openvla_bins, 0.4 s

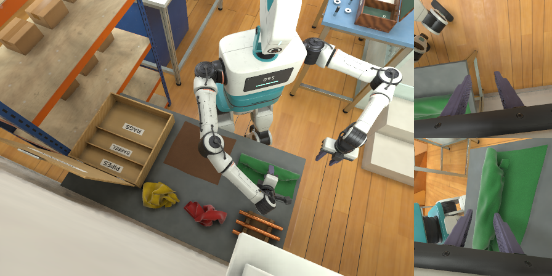R 292 162 1148, 28 -34 90, -25 88 41, 46. L 540 103 1119, 2 41 91, 92 34 -17, 50. Base. Camera 1983, -2 -41 -91

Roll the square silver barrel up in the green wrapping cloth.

130 120 125 79 111 136 115 128 128 128 128 128 128 101 128 128 128
